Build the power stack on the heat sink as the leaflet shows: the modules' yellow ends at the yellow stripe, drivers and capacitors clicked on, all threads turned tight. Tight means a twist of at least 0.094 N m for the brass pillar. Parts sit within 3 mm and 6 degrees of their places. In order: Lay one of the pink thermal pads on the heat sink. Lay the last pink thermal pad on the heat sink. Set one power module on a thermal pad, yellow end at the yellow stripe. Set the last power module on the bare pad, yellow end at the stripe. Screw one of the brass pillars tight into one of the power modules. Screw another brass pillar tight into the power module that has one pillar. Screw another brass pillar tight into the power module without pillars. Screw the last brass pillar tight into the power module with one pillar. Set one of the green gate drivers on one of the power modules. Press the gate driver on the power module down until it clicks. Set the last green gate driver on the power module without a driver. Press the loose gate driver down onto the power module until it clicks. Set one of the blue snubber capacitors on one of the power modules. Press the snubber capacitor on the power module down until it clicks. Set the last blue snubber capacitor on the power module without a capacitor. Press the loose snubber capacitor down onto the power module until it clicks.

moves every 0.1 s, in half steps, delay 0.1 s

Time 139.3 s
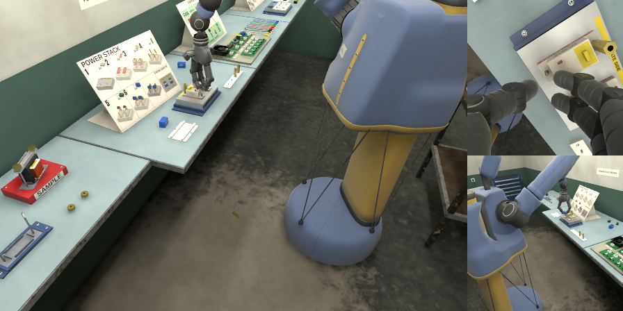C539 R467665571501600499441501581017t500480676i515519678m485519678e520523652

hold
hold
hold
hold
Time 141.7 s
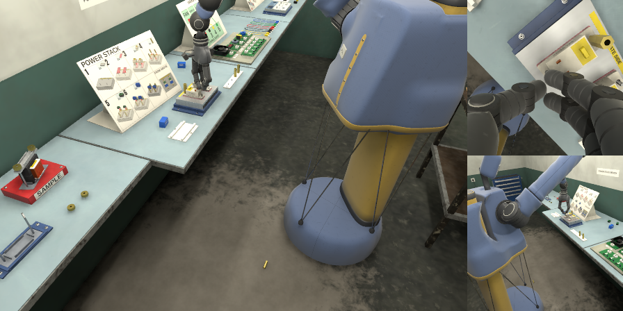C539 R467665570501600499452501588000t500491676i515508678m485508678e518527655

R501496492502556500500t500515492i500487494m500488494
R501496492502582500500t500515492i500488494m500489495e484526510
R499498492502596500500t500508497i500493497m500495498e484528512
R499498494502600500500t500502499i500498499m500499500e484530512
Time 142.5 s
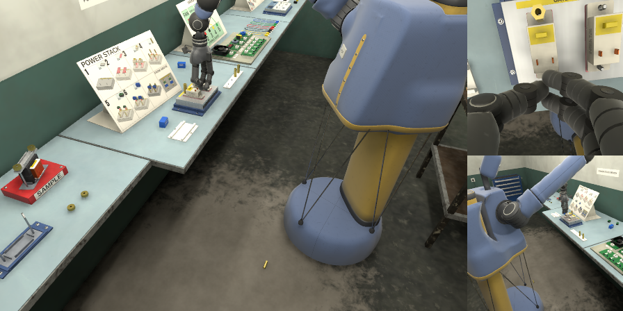C539 R466665569500600500551500586000t500493675i515506677m485506677e513536659

R497498495502604502500e486528510
R496498497500604500500t500501500i500498500m500499500
R496498497500604500500
R496498501500606500500e487530508
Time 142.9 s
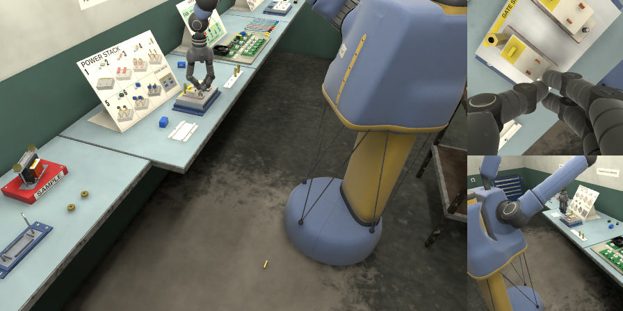C539 R465665568500600500598500519000t500493675i515506678m485507677e510542661

R496498501502604500500
R496498501502604500500
R498498502500604500500e490530511
R499498504500606500500
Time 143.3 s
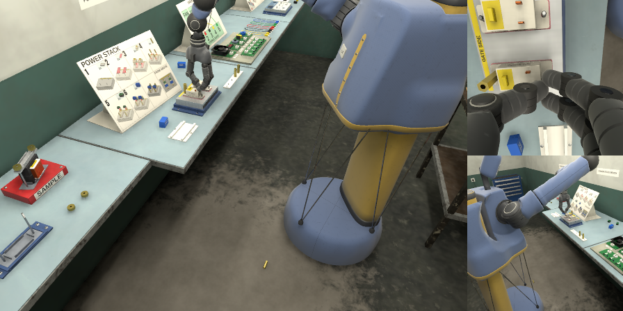C539 R464665568500600500589500454000t500493676i515505678m485506677e508548663

R499496506502606500500
R499498504502604500500e491526509
R501498504500600500500
R505498505500600500500
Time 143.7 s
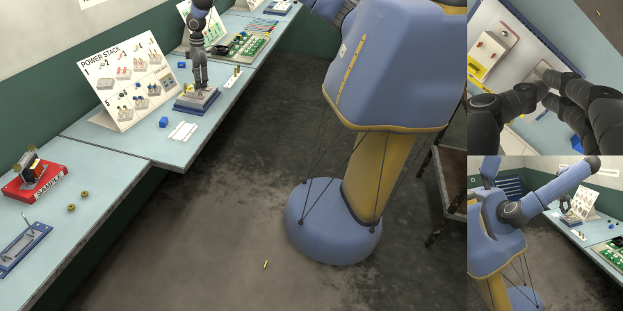C539 R463665570500600500525501403000t500493676i515505678m485506677e506553666

R505498505500600500500e494524511
R506498503502600500500
R506496501502600500500
R506498501500598500500e494524509
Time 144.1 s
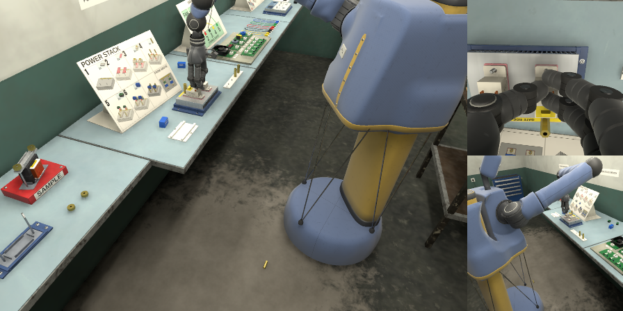C539 R464665571500600500454500411000t500493676i515505678m485506677e505557668

R508498501500594500500e499512508
R508498501500590500500e503498505
R508496499500574500500e509478497
R506496499500556500500e511462492
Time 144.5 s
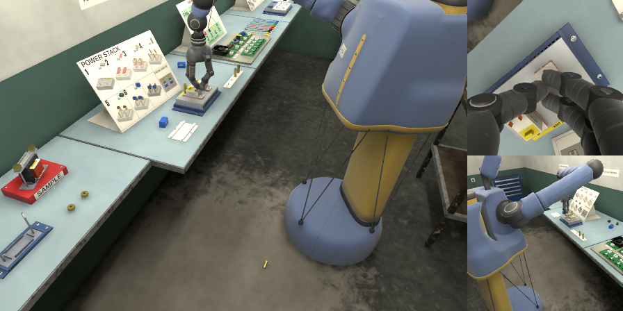C539 R465666572500600500408500460000t500493676i515505678m485506677e505559670

R504496499500532500500
hold
Re502498500
hold
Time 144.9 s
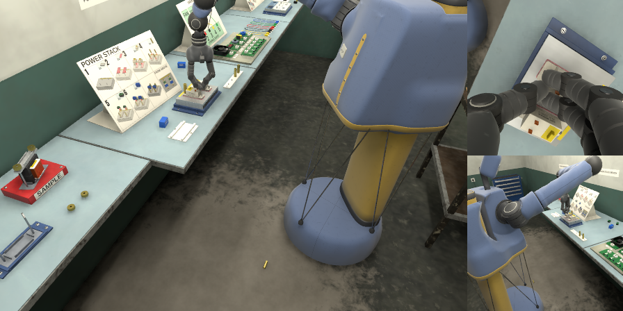C539 R465666572501600500401501486000t500493676i515505678m485506677e507554669

hold
R503496496
hold
hold
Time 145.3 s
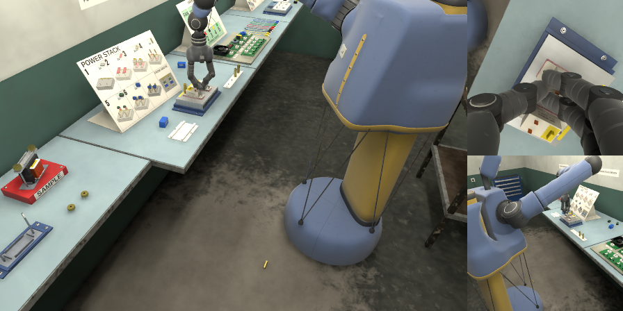C539 R465665572501600500401501485000t500493676i515505678m485506677e507553668

R503498496
hold
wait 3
R502496498500498500500t500501500i500500499m500501500e501496496
R502496498500494500500t500495500i500505500m500505500e505486495
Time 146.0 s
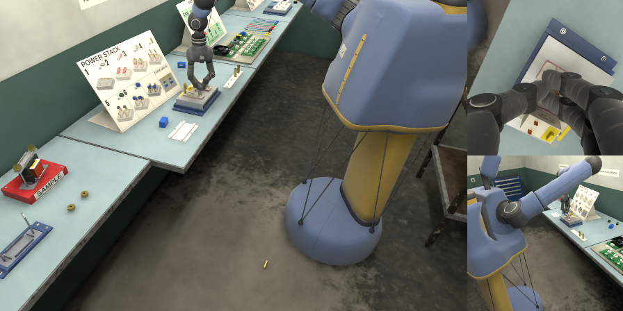C539 R465665571501600500401501485000t500493676i515505678m485506677e507553668

R500496498500492500500t500489501i500511501m500510501e507480495
R500496498500488500500t500487501i500512501m500511501e507480495
R500496498500478500500i500509500
R500498498500462500500t500496500
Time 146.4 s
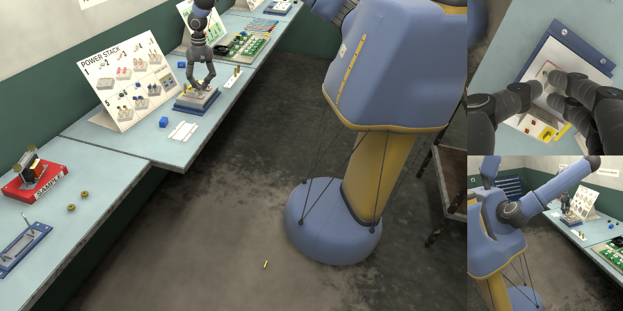C539 R465665571501600500402501480009t500483676i515514678m485515678e509548666

R498498498500436502500m500502500e504486490
R498498498500414502500
R499496496500404500500
R499498496500406500500
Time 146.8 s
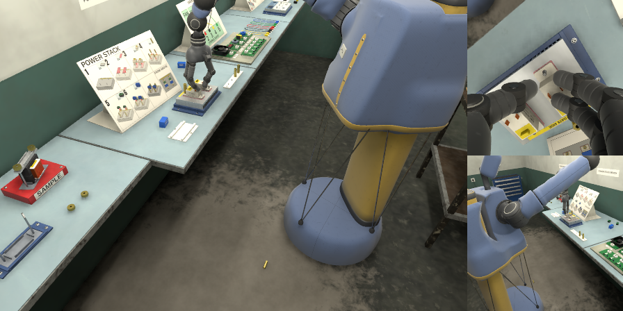C539 R464665571500600500415500448017t500479676i515519678m485519678e510545665

R497498493500408500500
R499496494500406500500
R499496492500402500500
R501496492500400500500e507478483
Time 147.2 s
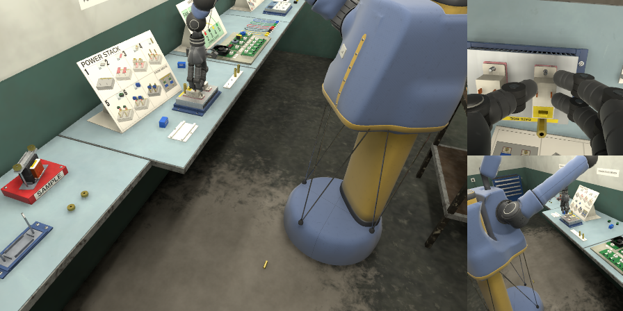C539 R463665571500600500466501406017t500479676i515519678m485519678e510542662

R501496492500396500500e509474479
R503496492500394502500e511474481
R503498492498394500500e511474483
R505498493498394500500e509474481
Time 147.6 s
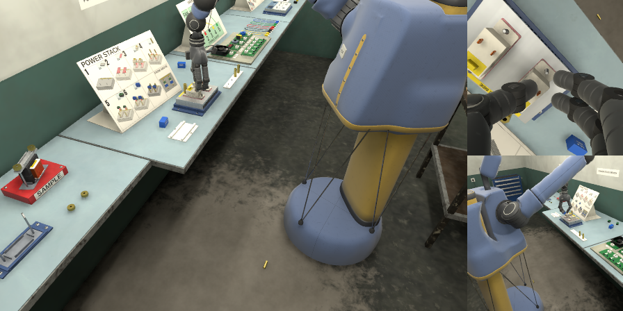C539 R463665569500600501547501412017t500479676i515519678m485519678e512536658

R507496493500394500500e509474481
R509498493500396502500e511476481
R509498495500394500500e513474480
R509496497500396500500e513474480
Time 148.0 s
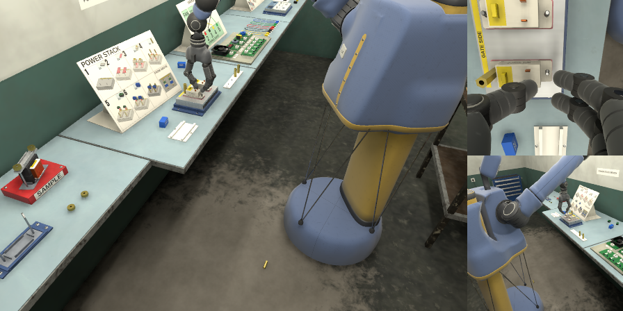C539 R464665568500600500595500469017t500479676i515519678m485519678e515530654

R509496497498396500500e513474482
R508496499498394500500e515472482
R508498501500394500500e516472478
R508496501500396502500e516474478
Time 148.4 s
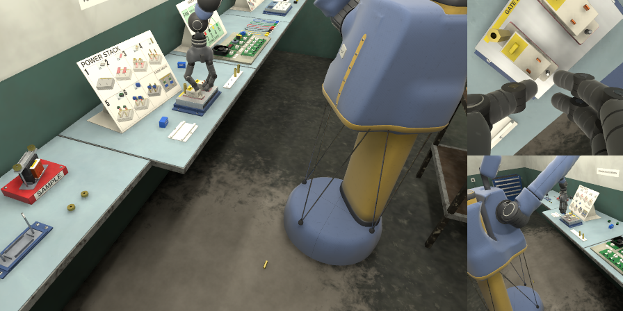C539 R465665568500600500590500543017t500479676i515519678m485519678e519523649

R508498501498394500500e515476480
R508496503498394500500e516474478
R505498505500394500500e516476474
R503496505500396502500
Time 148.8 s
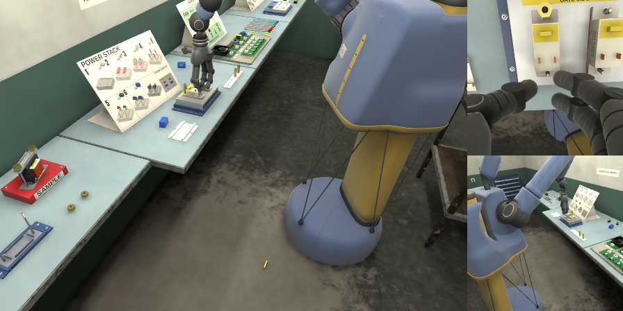C539 R467665569500600499535501593017t500479676i515519678m485519678e523517644

R503498505500396500500e515478472
R501496506500400500500
R501498504500402500500e504492486
R502498502498418500500e490514515
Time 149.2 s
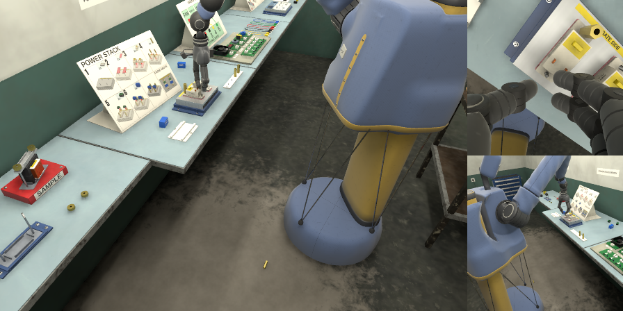C539 R467665570500600500471500596017t500479676i515519678m485519678e527511638

R499498504498436500500e481528531
R500498502500462500500e482524525
hold
hold
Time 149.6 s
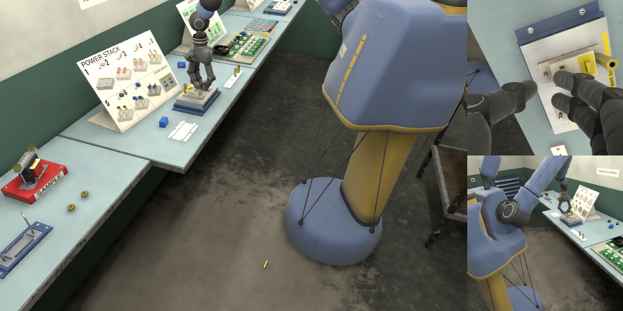C539 R466665571501600499424501565017t500479676i515519678m485519678e525514642

hold
R502498498500504500500t500502500i500498500m500497500e490514511
R502498498500506500500t500505500i500495500m500494500e487520518
R502498498500508500500e484524522
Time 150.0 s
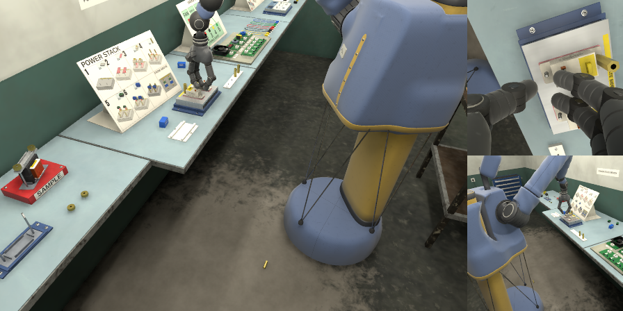C539 R466665571500600500424500565016t500480676i515519678m485518678e524514643

R502498498500508500500t500505500i500495500m500494500e485524520
R503498496500510500500t500505500i500495500m500494500e485524520
R502498498500512500500t500505500i500495500m500494500e485524518
R502498498502514500500t500505500i500495500
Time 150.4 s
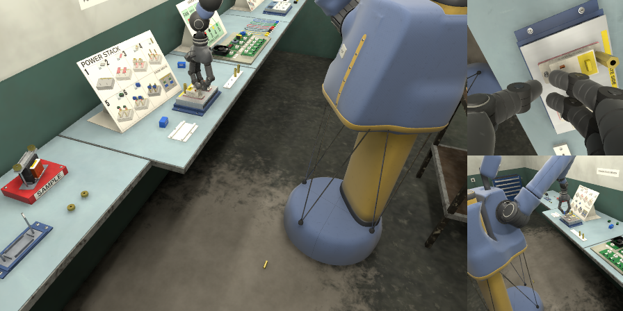C539 R467665571501600499428501569005t500485676i515513678m485512678e522518647

R502498498502516500500t500501500i500499500m500498499
R503496496500520500500t500505498i500496498m500495498
R503496496500530500500t500511495i500491496m500490496
R503498494500558500500t500517491i500487494m500486494
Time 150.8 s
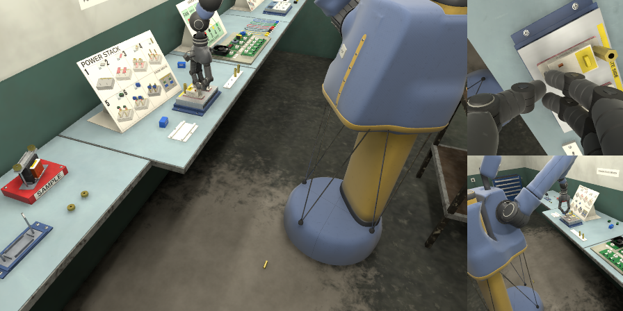C539 R467665571501600500435500576000t500490676i515509678m485507678e521520649

R503498492502586500500t500513493i500490496m500489495
R501498492502598500500t500507497i500495498m500494497
R501498492502602500500t500501500i500500501m500499500e481532517
R499498494502604500500t500498501i500503502m500501501e481532515
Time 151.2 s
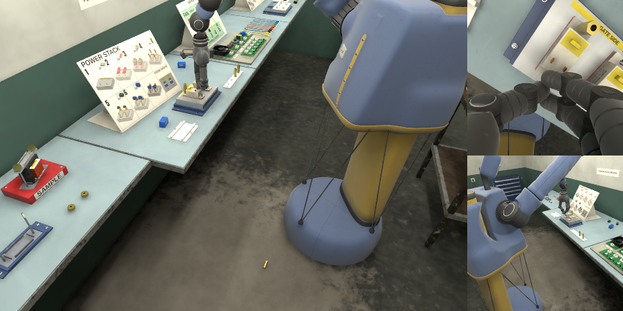C539 R467665570501600500477500597000t500494674i515505676m485504677e518526653

R499498492502604500500i500502500m500501500
R499498494502604500500
R499498496502604500500i500499500e484532514
R497498495500604502500t500501500
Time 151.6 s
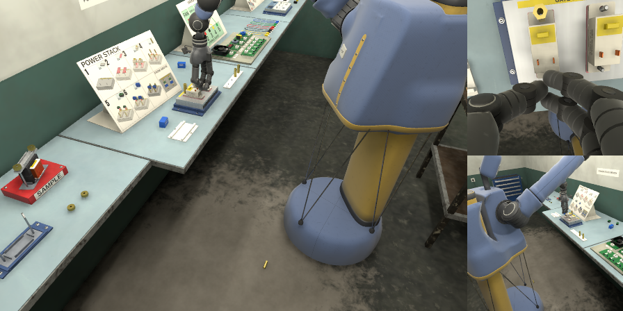C539 R466666568501600500557500582000t500492675i515507677m485505677e514532656

R497498495500602502500i500499500m500499500
R496498497502602500500e482532509
R494498499502604498500
R494498497500604500500e486530510
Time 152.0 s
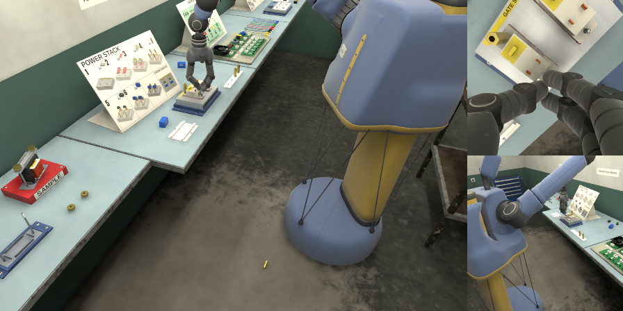C539 R465666568500600500598500521000t500492676i515506677m485506677e512538659

R496498501500604500500
R498496502502602500500
R498498502502602500500e488528510
R500498502500604500500
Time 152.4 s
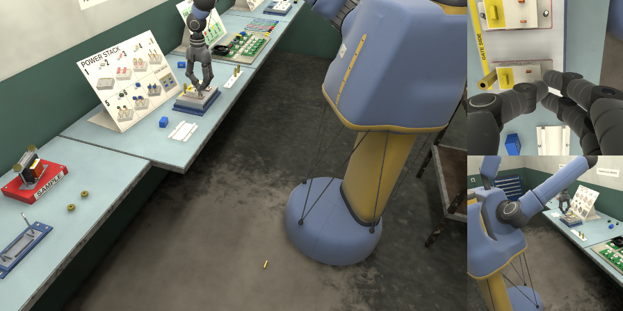C539 R464665569500600500586500449000t500492676i515506677m485505678e509544662

R499496504500604500500e492528515
R501498506500604500500
R501498504502604500500e490528511
R503498505502602500500
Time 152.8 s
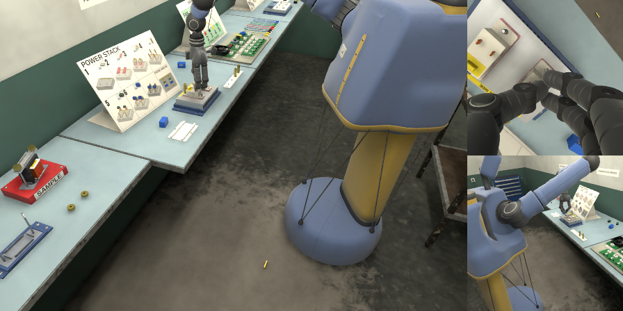C539 R463665570500600500528500404000t500492676i515506677m485505678e508550665

R503496505500602500500e494526513
R505500505500602500500
R506496503500600500500e494524511
R508498501500600500500
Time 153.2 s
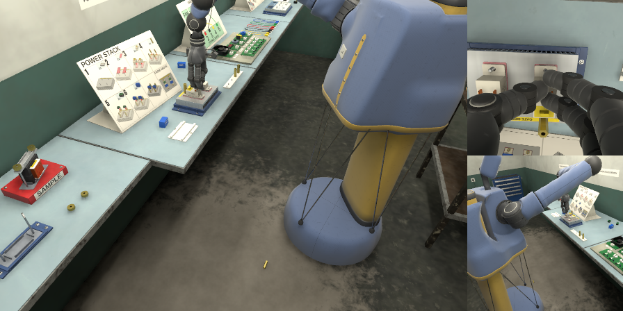C539 R463666571500600500456500410000t500492676i515506677m485505678e506555668

R508498501500598500500e494522509
R508498501500590500500e498508502
R506496499500572500500e507478495
R507498497500548500500e510468489
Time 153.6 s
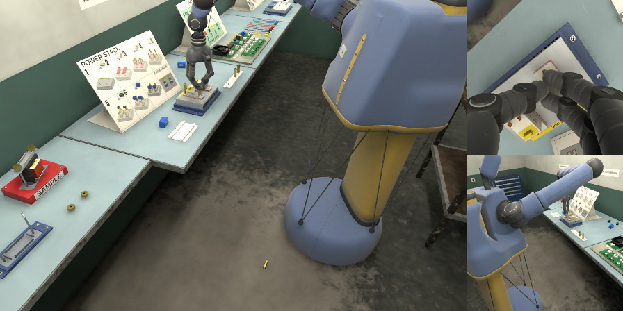C539 R464666572500600500409500459000t500492676i515506677m485505678e506557670

R504496499500524500500
hold
hold
hold
